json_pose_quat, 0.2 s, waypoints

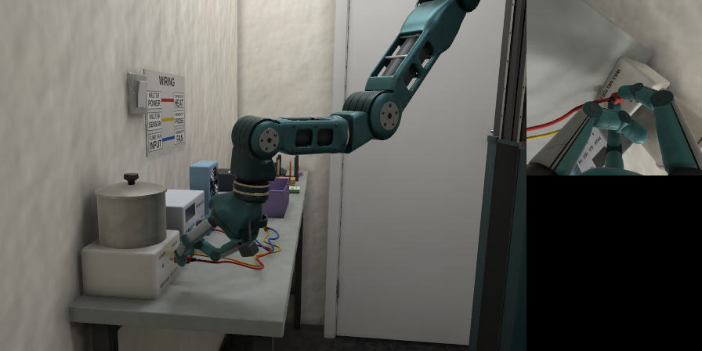R 565 310 862, 72 -2 -70, 70 -2 72, 21, tips 0 29 104, 13 7 150, -11 6 149. Base. Camera 363 1014 1130, 10 -98 -17, -99 -11 1
{"arm": {"position": [0.565, 0.310, 0.862], "rotation": [0.280, 0.660, 0.642, 0.271], "gripper": 0.021, "thumb": [0.000, 0.029, 0.104], "index": [0.013, 0.007, 0.150], "middle": [-0.011, 0.006, 0.149]}, "base": [0.000, 0.000, 0.000]}

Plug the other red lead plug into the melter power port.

{"arm": {"position": [0.571, 0.314, 0.852], "rotation": [0.276, 0.659, 0.646, 0.269], "gripper": 0.007, "index": [-0.003, -0.001, 0.140], "middle": [0.003, -0.002, 0.140]}, "base": [0.001, 0.000, 0.000]}
